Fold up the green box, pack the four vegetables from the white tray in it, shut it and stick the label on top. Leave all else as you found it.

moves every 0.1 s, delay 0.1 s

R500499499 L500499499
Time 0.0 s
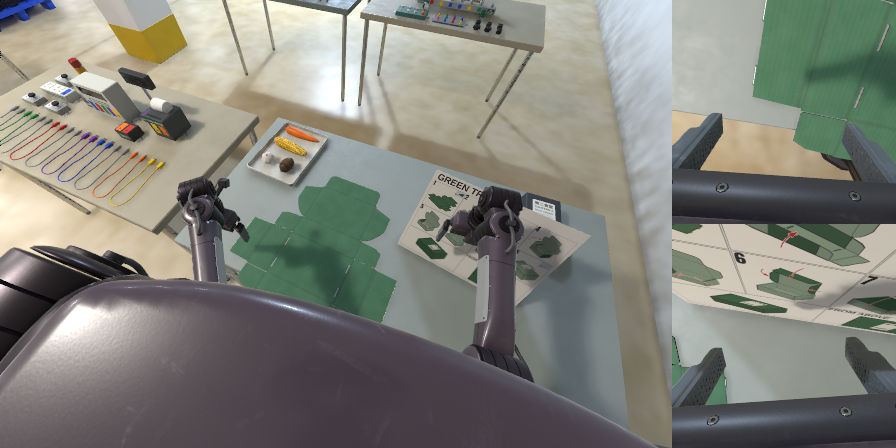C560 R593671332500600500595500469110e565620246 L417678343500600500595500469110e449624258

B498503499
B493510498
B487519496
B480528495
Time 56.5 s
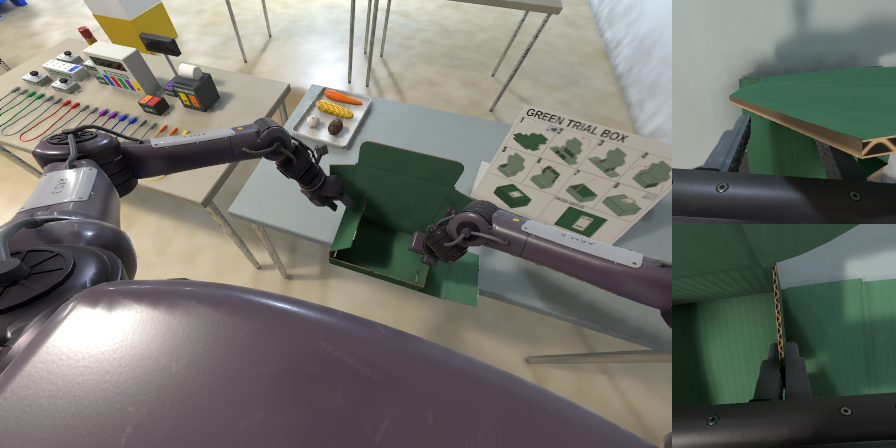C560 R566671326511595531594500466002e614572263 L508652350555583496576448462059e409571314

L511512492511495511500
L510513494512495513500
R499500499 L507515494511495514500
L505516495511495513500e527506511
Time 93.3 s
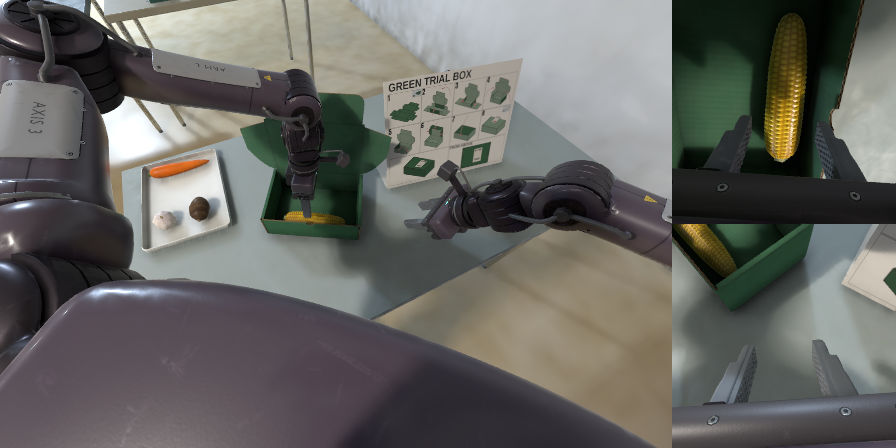C560 R548626330462582543565490575050e626553248 L482638345499599487494487401058e422538325

L444490510504494501500
L441493510504493501500
L440494511504493502500
L441495512505493502500e471504475
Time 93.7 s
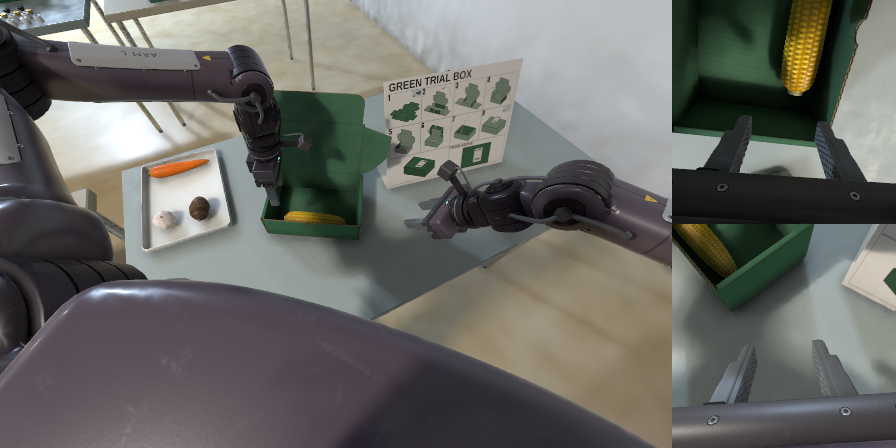C560 R548626330462582543565490575050e627553248 L460632350499600493503493400058e405536314

L443497514505493502500
L444499518505493502500
L444503522505493502500
L445505526505493502500
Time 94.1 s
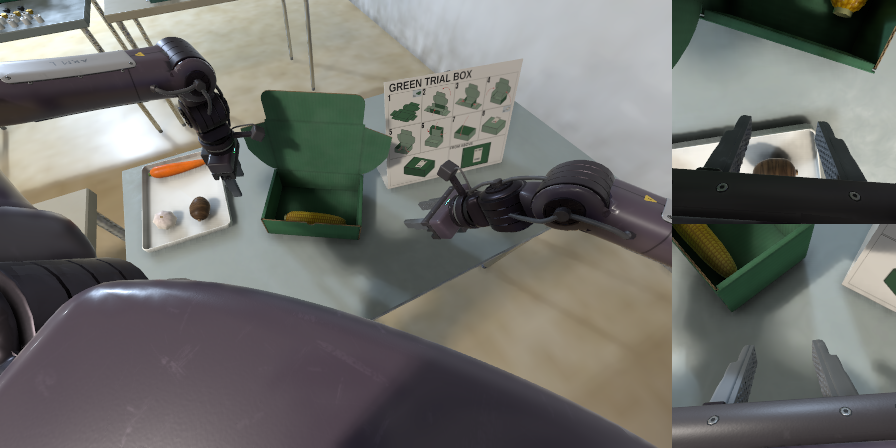C560 R548626330462582543565490575050e627553249 L437631355497600499513499401058e392540302

L446506527505493502500
L447506528505493502500
L448506527504493502500
L447505527504494502500
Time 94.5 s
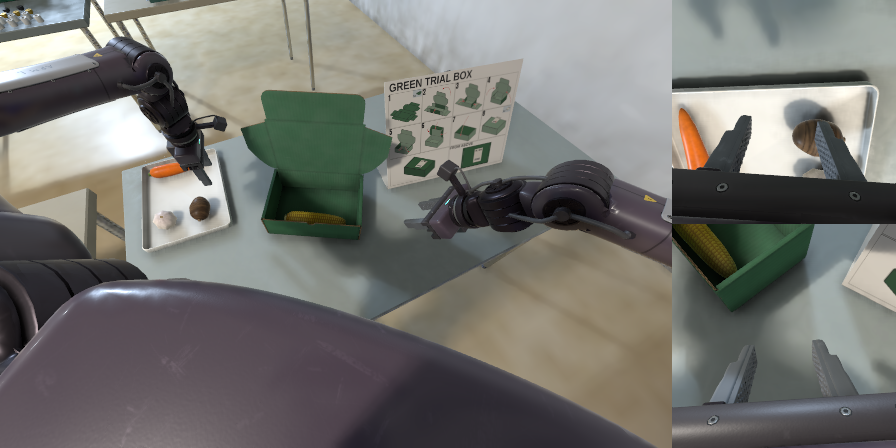C560 R548626330462582543565490575050e627553249 L413634367495600505523506403058e389543298

L447505528505494501500
L448505527505494501500
L450504527504495502500
L454504525504495502500e521513525
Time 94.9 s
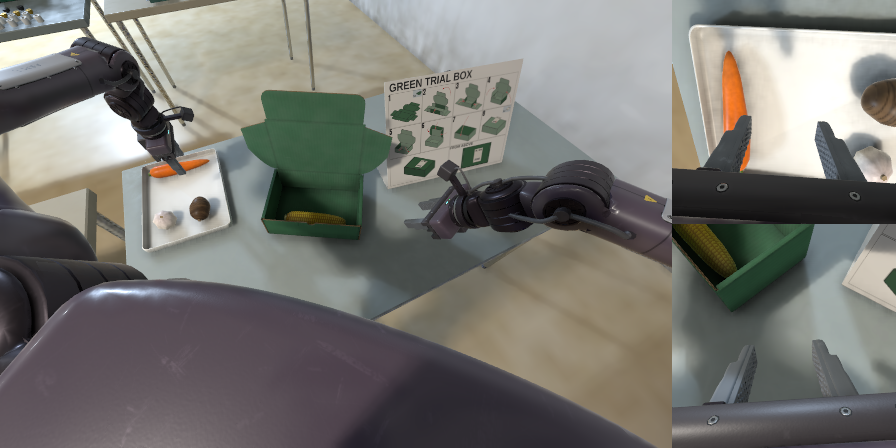C560 R548626330462582543565490575050e627553248 L388637379493599510533512406058e391545302

R501500499 L466503519503496501500e520514521
Re498499502 L480502511502498500500e518509518
L493497506e512504511
L499499500501500501500e506502505
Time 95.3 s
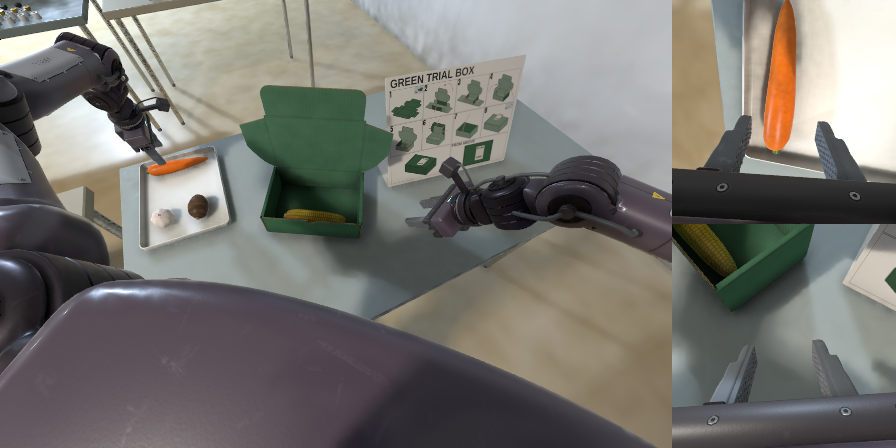C560 R548625329462582543565490575050e627552248 L369637389490599514538516409058e399547310

hold
hold
L502505499
L502512501
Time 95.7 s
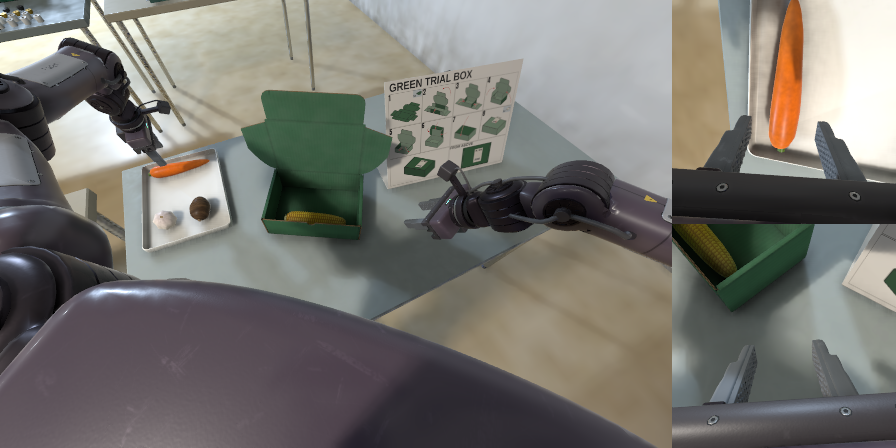C560 R548626330462582543565490575050e627552248 L368639390490598514538517409058e400549311

L503523503
L503530505500501500500
L502530504
L501525503
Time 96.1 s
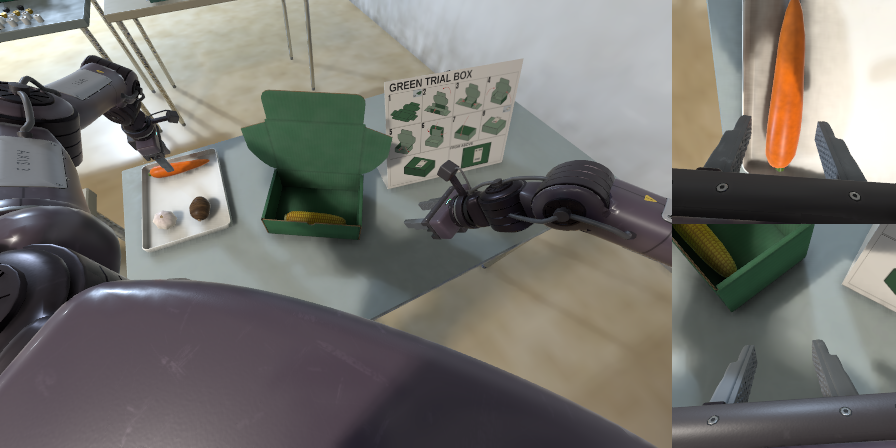C560 R548626330462582543565490575050e627552249 L369649391490598514538517409058e405556316

L500516501501501500500
L501507499
hold
L501499497
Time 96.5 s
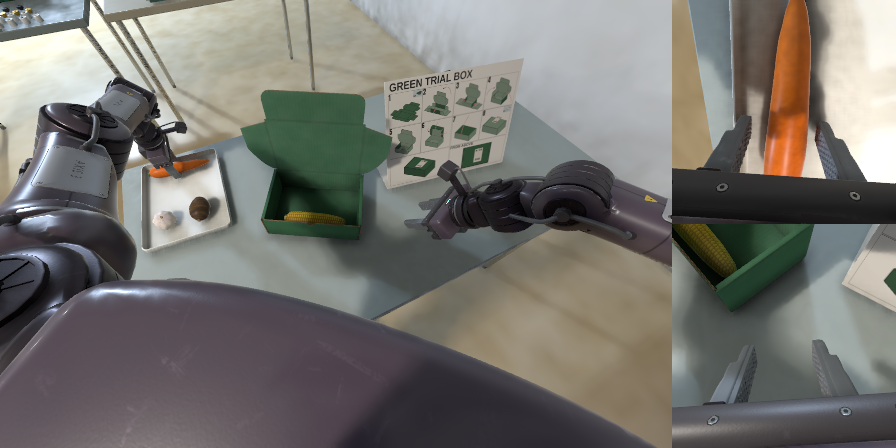C560 R548626330462582543565490575050e627552248 L369657393490598515537517409058e412564318

L501499497500500500495
hold
hold
hold
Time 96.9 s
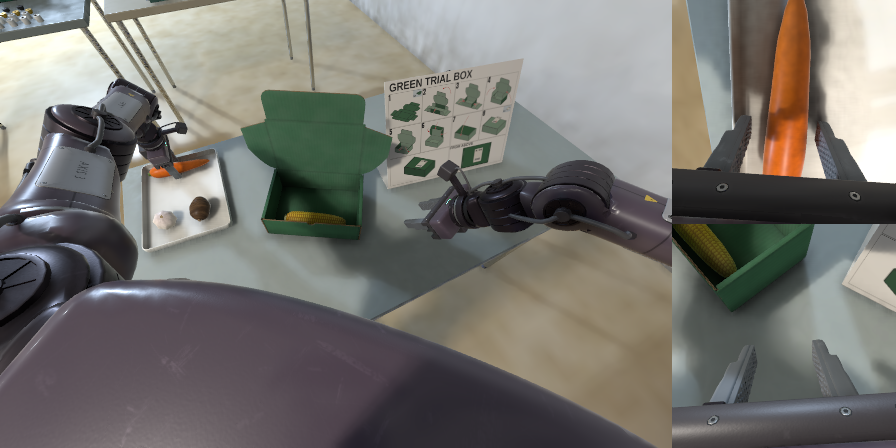C560 R548626330462582543565490575050e627552248 L369657393490598514537517409058e413565319

L502498497500500500495
hold
L501498497500500500495
hold
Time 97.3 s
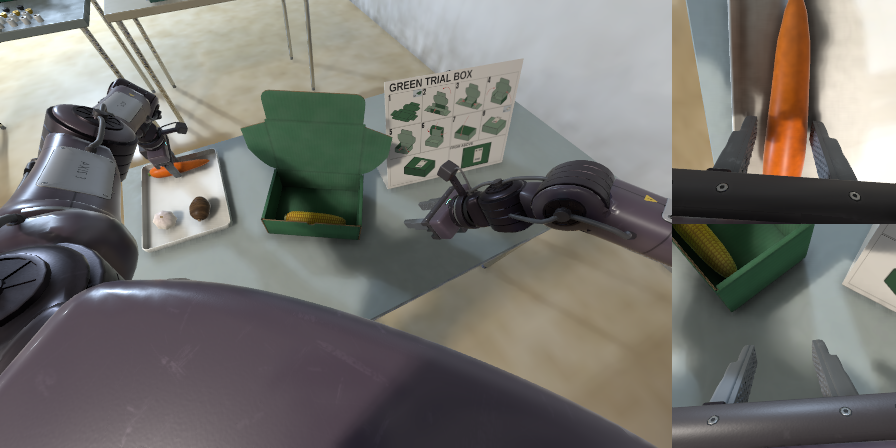C560 R548626330462582543565490575050e627552248 L369657393490598514537517409048e413565319

L502498498501500500495
hold
L501498497500500500495
hold
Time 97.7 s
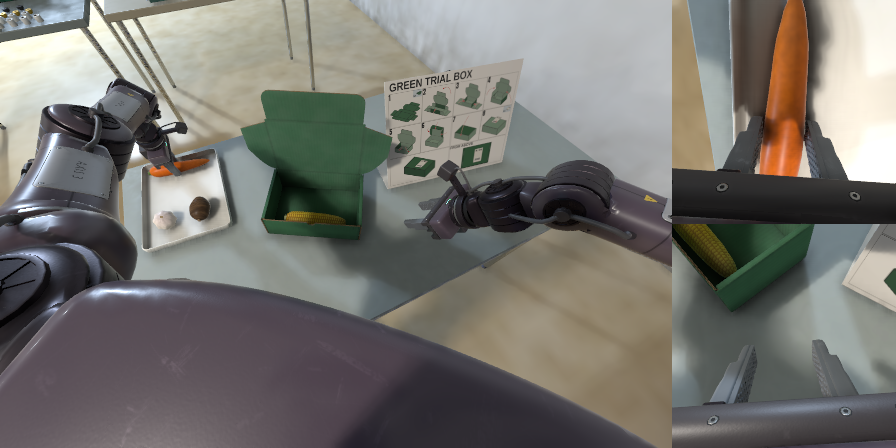C560 R548626330462582543565490575050e627552248 L369657393490598515537517409038e412564318

hold
hold
L501498497500500500495
L501497497
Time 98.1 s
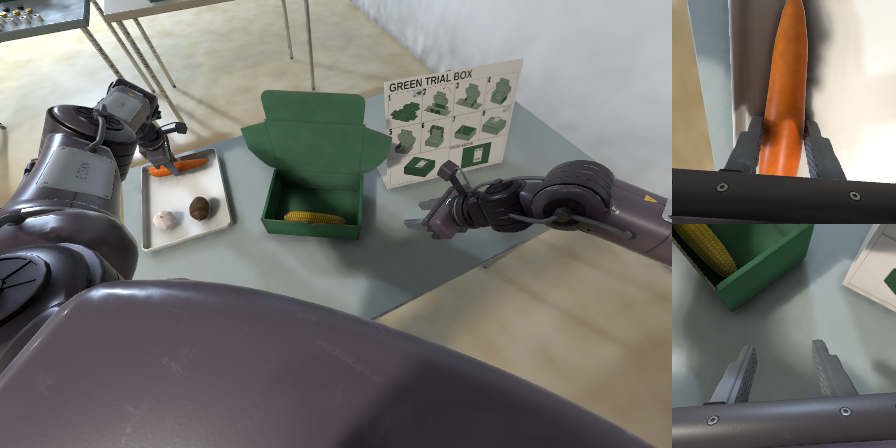C560 R548626330462582543565490575050e627552248 L369657393490598515537517409036e413565319

L501492497
L502484497
L505472494
L511461491
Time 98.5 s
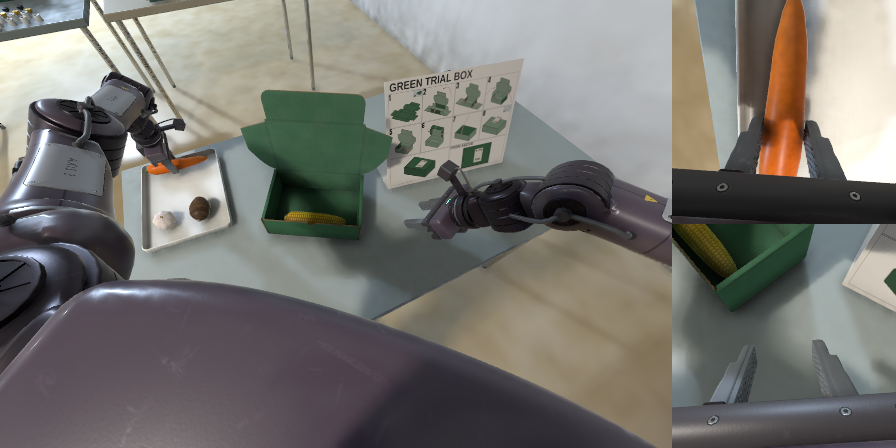C560 R548626330462582543565490575050e627552248 L369655393490598514537517409036e411562318

L523458485500501500500
L535461479499502500500
L545471474499504499500
L551482471498505499500
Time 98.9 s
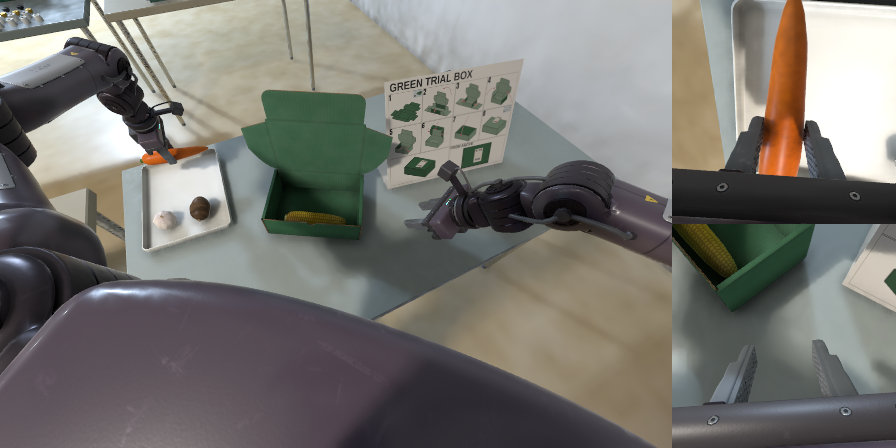C560 R548626330462582543565490575050e627552248 L380637387490598515535517408036e396549307

L554490469498505500500
L556494468497506499500
L557496468497507499500
L556496468497507499500e500497498
